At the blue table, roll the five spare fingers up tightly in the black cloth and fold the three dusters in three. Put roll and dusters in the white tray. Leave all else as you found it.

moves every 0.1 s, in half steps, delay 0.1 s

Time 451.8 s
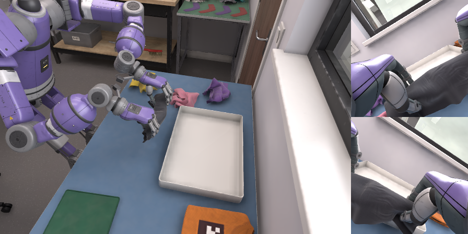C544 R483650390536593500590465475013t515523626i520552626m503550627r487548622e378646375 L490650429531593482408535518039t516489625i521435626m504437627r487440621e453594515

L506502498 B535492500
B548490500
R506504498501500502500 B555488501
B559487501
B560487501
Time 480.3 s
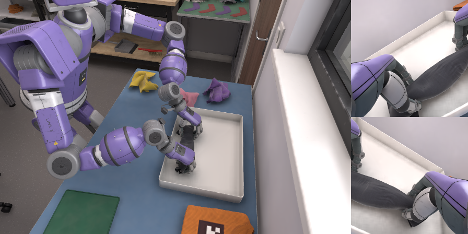C544 R512685376505600508597498476015t515531625i521561626m504560626r488559621e416651355 L520685414499599488403502523038t517488625i521434626m503435627r488438621e499608496

R498500501t500503498i500503498m500505499r500502500 Lt498490500i500496500m501494499r500492500
R498500501t500497499i500506499m500507500r500506500 L499506503t498496500i500493500m501491499r500490500
R498500501m500501500r500504500 Lt498494499i500498499m500495498r500497500
Rt500491500i500506500m500504500r500508500 L498504501t498500500i500493499m500491499r500493500
Ri500503501m500503500 Lt498503499i500492499m500490499r500494500
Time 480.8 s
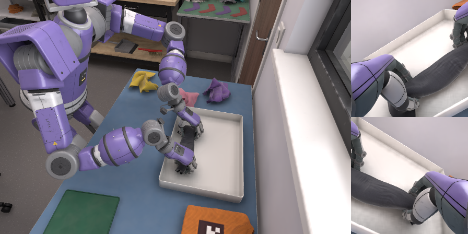C544 R512685376505600508597497476023t515530624i521569624m504567625r487566622e415651355 L519686415499599489403501523042t515481624i521424625m504424624r488425621e499609496

Rt500495501i500501502 Lt498505500m500496501
Rt500498501i500499501r500501500 Lt499505500i500499500m500501501
Rt500502500i500501500r500497500 Lt500504500i500503501m500503501
Rt501508499i500498499m500497500r500495500
Rt501509499 Lt501500500i500502500m500503500
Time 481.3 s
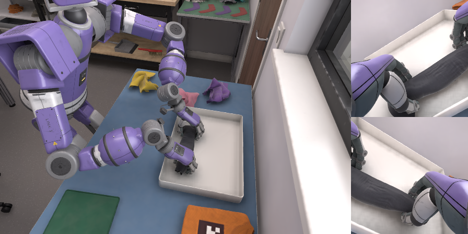C544 R512685376505600508597497476031t515525624i521571625m504571625r488569622e415651355 L519685415499599489403502523053t514487624i521419625m504419625r488420621e499609496

Rt500505499m500498500
Rt500501500m500499500r500498500
Rt500499500r500498500
Rt500498500
hold
